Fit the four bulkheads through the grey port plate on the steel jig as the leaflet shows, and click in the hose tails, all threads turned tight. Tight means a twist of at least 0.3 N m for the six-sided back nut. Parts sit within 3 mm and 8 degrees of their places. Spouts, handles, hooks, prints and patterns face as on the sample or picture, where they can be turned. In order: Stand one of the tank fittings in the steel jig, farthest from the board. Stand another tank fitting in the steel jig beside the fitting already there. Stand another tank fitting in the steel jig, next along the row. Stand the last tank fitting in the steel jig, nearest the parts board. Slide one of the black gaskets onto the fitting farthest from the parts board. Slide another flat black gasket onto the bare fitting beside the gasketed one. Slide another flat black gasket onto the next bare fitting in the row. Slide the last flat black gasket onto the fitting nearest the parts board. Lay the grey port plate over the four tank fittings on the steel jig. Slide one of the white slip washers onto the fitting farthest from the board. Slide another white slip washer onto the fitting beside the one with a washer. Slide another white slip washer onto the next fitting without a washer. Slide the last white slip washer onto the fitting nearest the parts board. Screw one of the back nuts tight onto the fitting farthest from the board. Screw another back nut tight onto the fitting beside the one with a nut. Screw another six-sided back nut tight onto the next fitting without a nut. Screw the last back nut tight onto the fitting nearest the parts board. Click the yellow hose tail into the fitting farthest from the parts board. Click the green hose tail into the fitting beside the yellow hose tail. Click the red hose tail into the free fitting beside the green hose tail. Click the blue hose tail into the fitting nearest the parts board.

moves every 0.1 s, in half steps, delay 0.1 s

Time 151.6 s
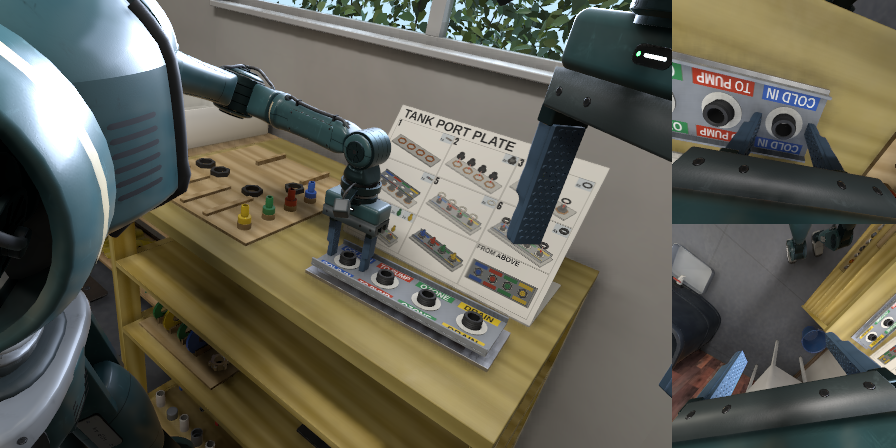C528 R535533300500600501479500598110e482480247 L519613431500600500420500559061e459554477

L483450546500502500500
L473466575500504500497
L468484592500506500500
L464496600500506500500
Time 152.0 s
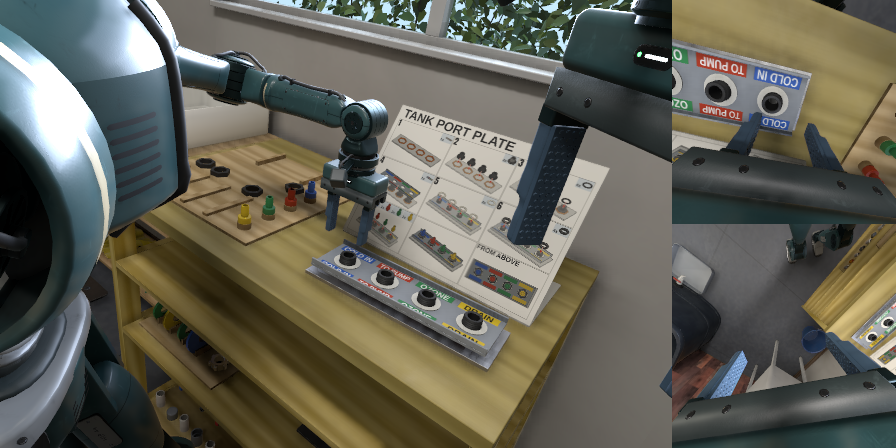C528 R535533300500600501479499598110e482480247 L516603440500600500420500561058e452549481

L464500600500506500500
L464500600
L463500603503504501500
L463500603503504501500
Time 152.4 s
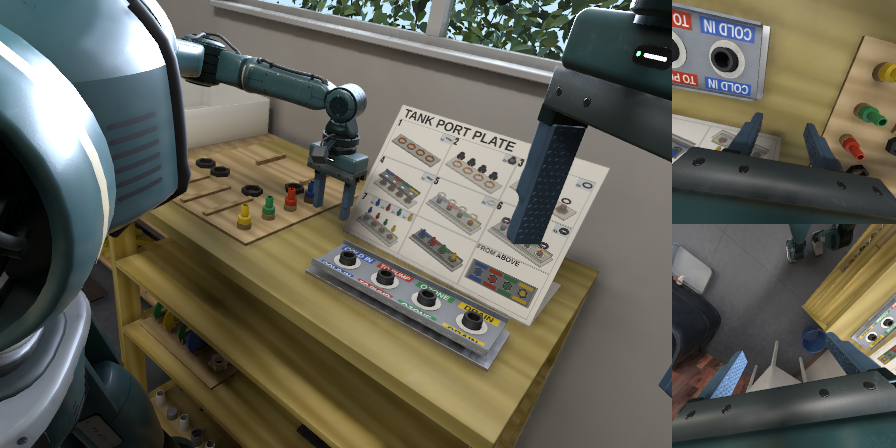C528 R535533300500600501479499598110e482480247 L509603461500600499423500564058e438543486

L464500600500506500500
L464498600500506500500
L463498601
L463500601500504500500
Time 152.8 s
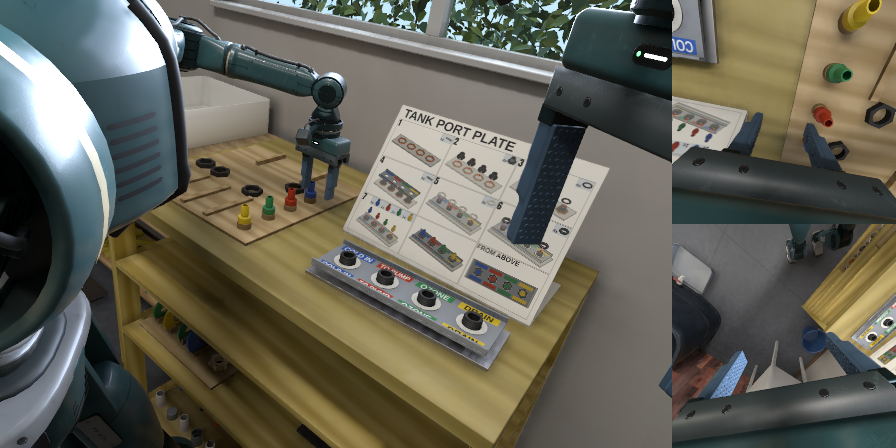C528 R535533300500600501479499598110e482480247 L502603482500600500425500566058e427538487

L464500600500506500500
L464502600502506499500
L464510598503504501500
L471522580501504502500
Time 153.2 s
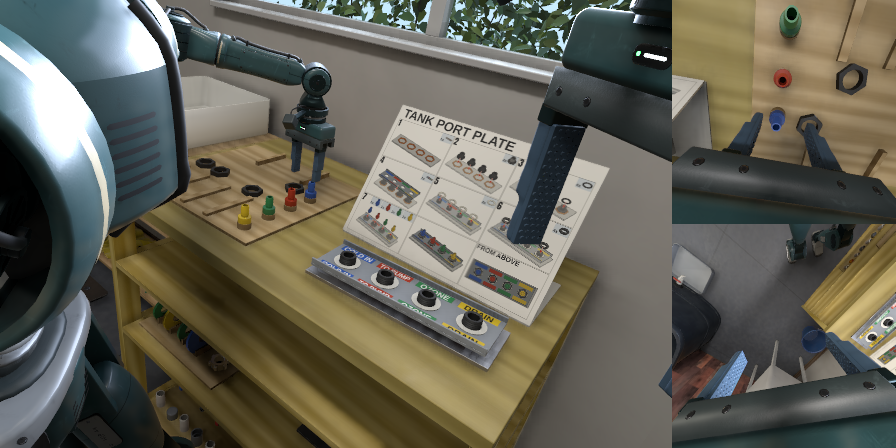C528 R535533300500600501479499598110e482480247 L494603503500600499428501569058e422535487

L482536549500506500500
L492534521
L496518506
L501504502
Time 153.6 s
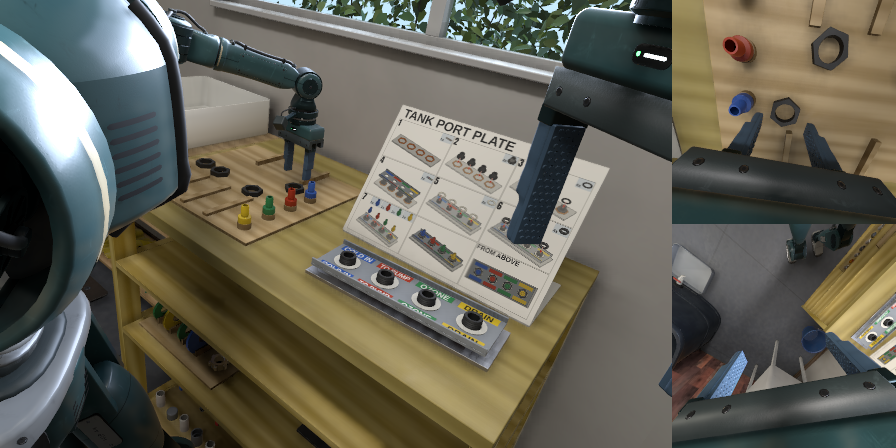C528 R535533300500600501479499598110e482480247 L490609515500600499430501571058e422536487

hold
L502500499
hold
hold
L501498497
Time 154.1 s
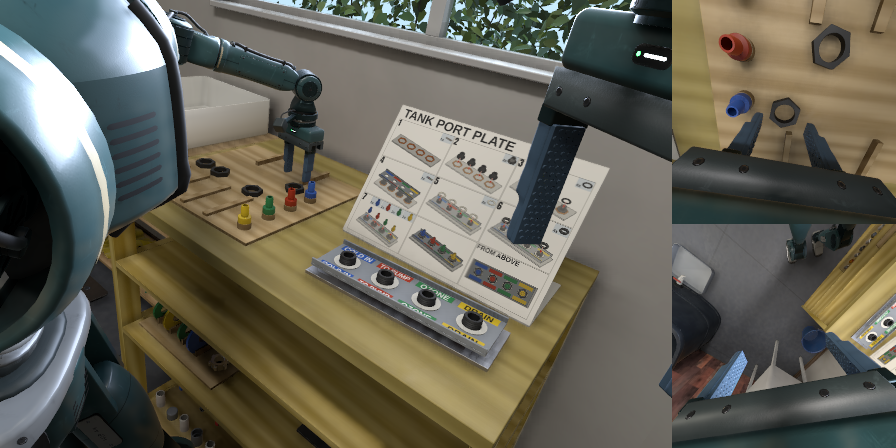C528 R535533300500600501479499598110e482480247 L490610515500600500430500571058e422536487

hold
L502500499
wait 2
L497522499500502500500
L495542498
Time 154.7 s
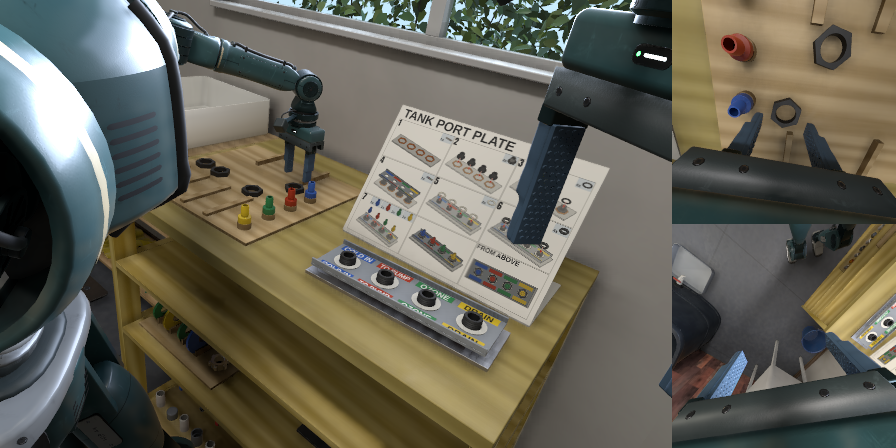C528 R535533300500600501479500598110e482480247 L490610515500600500430500571058e423536487

L495546498
L497536499
L499520498
hold
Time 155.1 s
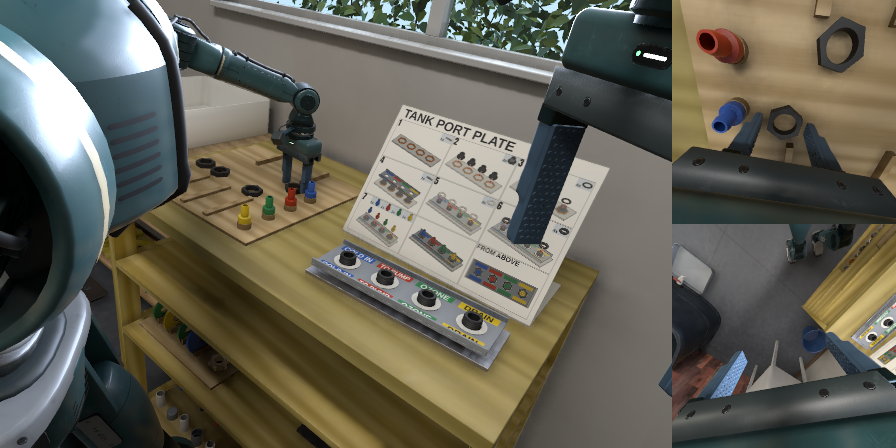C528 R535533300500600501479500598110e482480247 L490618514500600499430501572058e424538487

L501500502
L501500502500500500478
hold
hold
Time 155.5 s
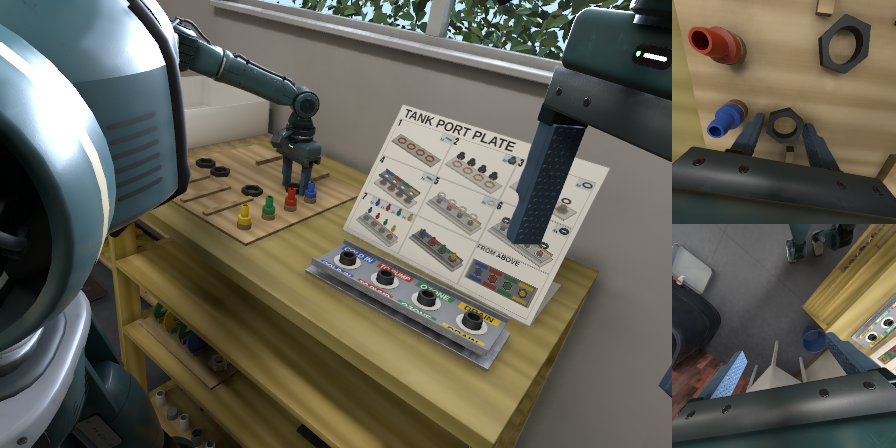C528 R535533300500600501479499598110e482480247 L490619514500600499430501572050e424539487

hold
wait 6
L498500501
hold
hold
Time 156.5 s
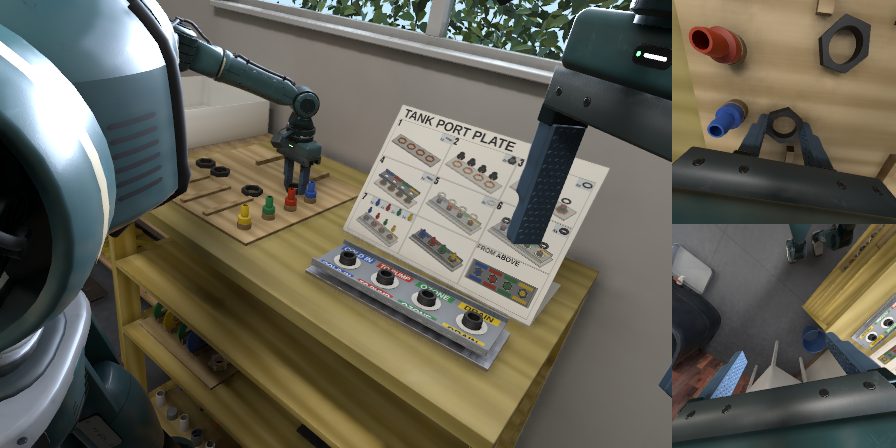C528 R535533300500600501479499598110e482480247 L490619514500600499430501572043e424539487

hold
L500482500
L500460500
L504432494
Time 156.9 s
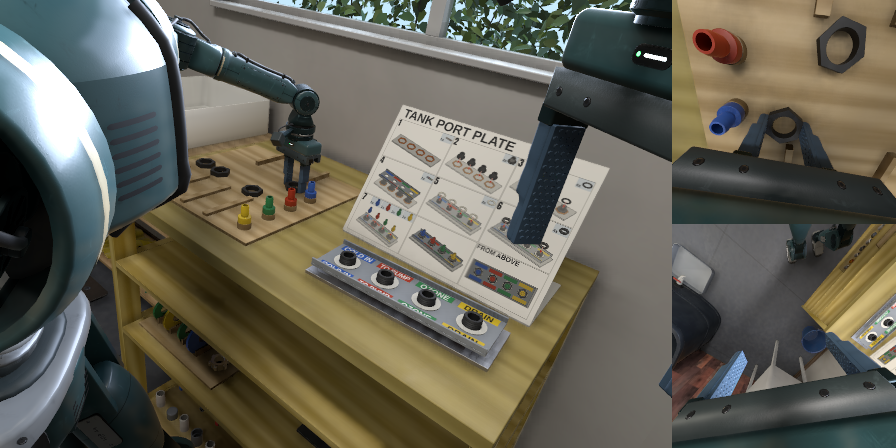C528 R535533300500600501479500598110e482480247 L490617515500600500430501572043e424538487

L510420483
L529436457
L549468427e520504502
L562492411e536508502
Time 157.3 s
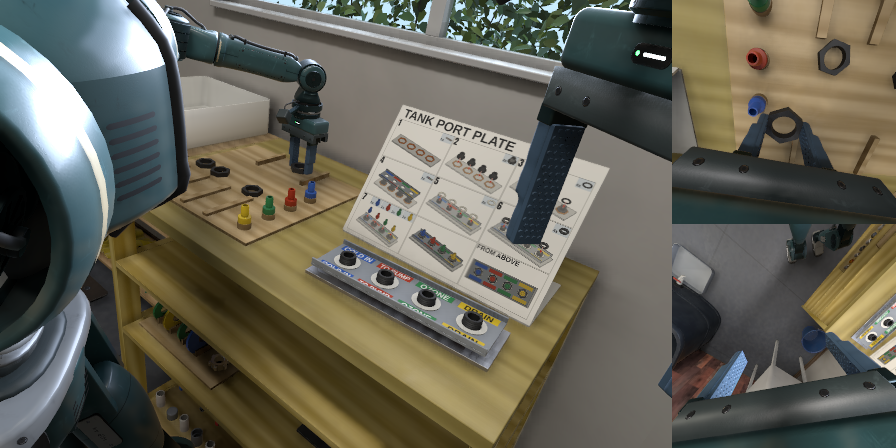C528 R535533300500600501479500598110e482480247 L493603508500600500430500572043e421535487

L563500408e541514500
L563502408
L561502409
L563502408
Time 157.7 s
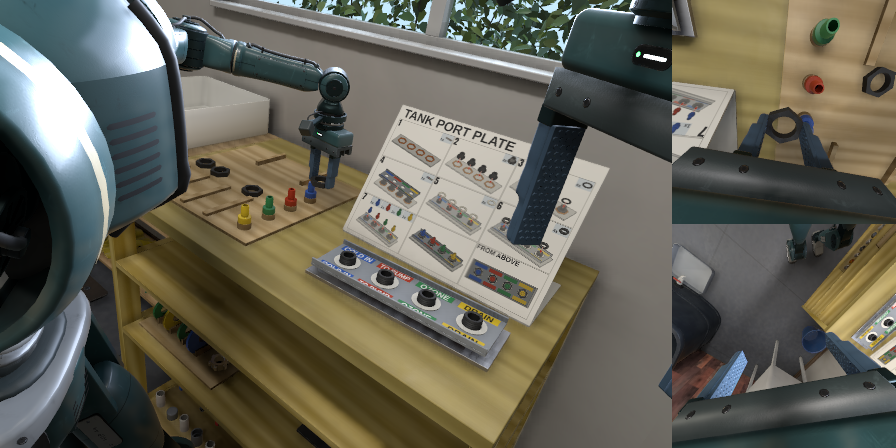C528 R535533300500600500479500598110e482480247 L506602489500600500431500572043e430538487

L562502406
L563500408
L561500409
L561502409
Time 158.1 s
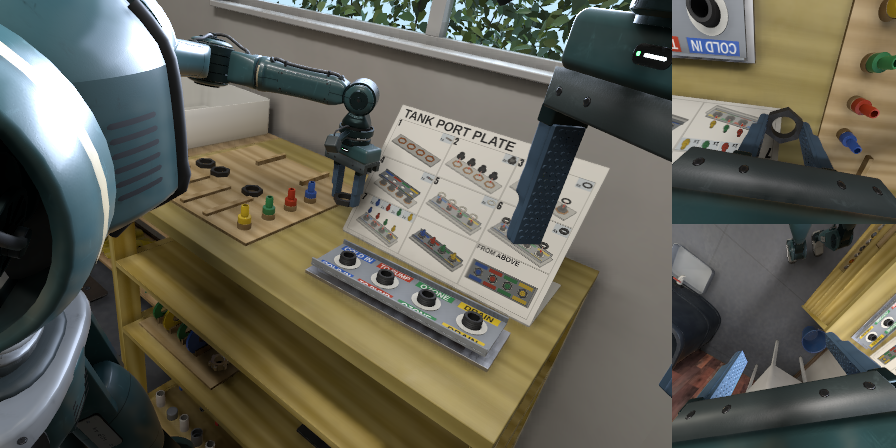C528 R535533300500600500479500598110e482480247 L519602470500600500431500572043e443543485

L561502409
L561500409
L561500409e577510461
L560502407
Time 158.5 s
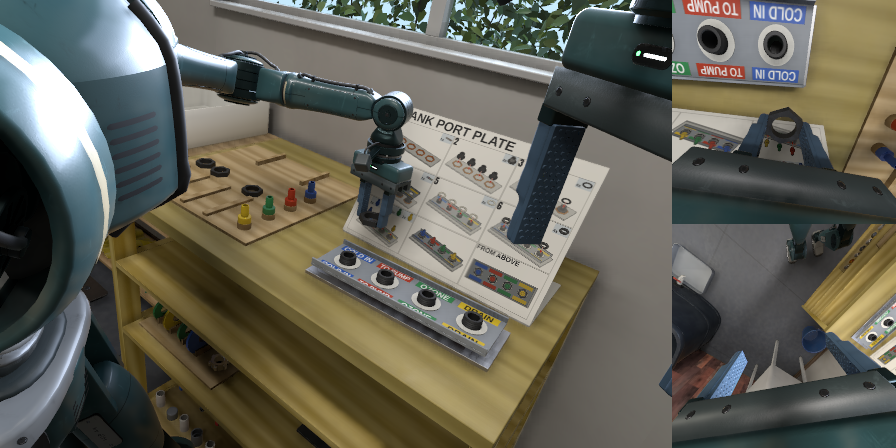C528 R535533300500600500479500598110e482480247 L532602451500600500431499572043e459549478

L563500408497500499500
L561500409
L561500409
L561502409
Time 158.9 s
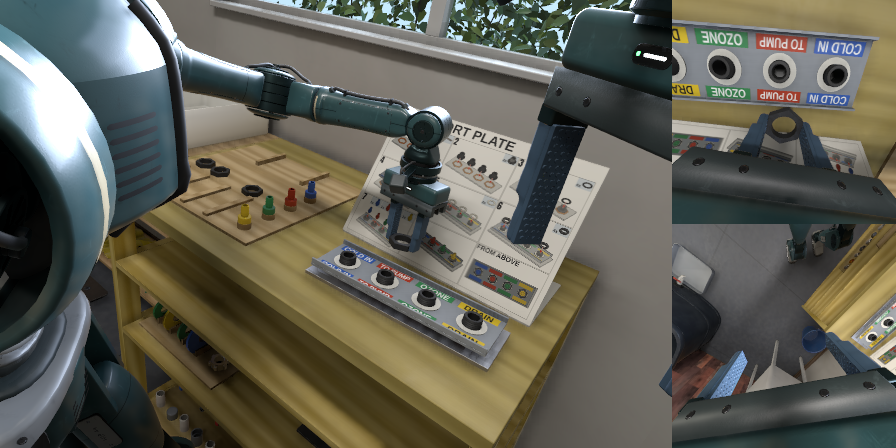C528 R535533300500600500479500598110e482480247 L545602431500600500431500572043e475551467

L561500409
L561500409
L561502409
L561502409e557484404
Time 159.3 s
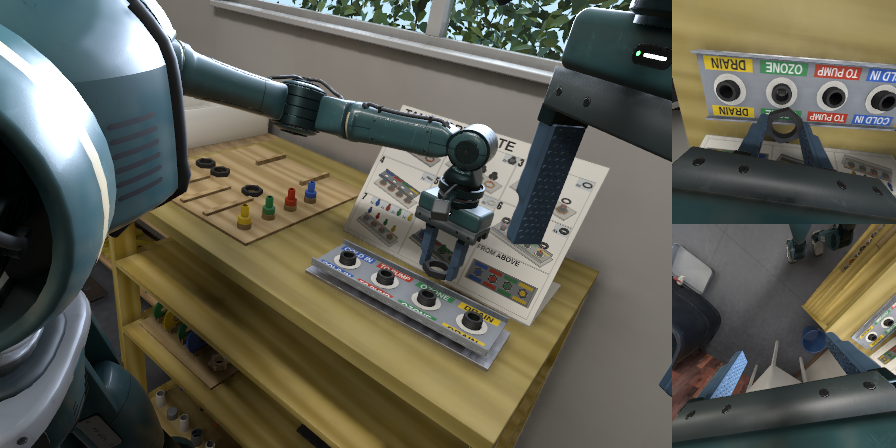C528 R535533300500600500479500598110e482480247 L557603412500600500431500572043e490551451

L556506413
L542518436
L525532461
L511524485
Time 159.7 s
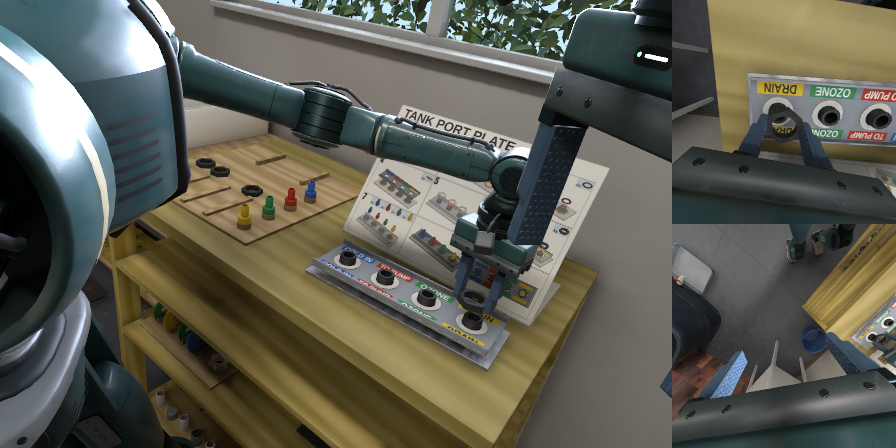C528 R535533300500600501479500598110e482480247 L568605396500600500431500572043e500549431

L503510497
hold
hold
L500504500
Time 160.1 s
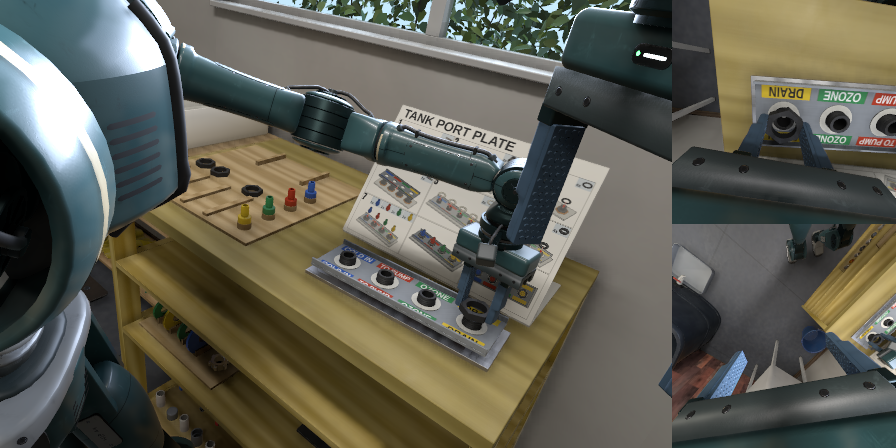C528 R535533300500600501479500598110e482480247 L568607395500600500431500572043e500550428

L500508500
L499510498
L499510498500508500500
L500506500500544500500
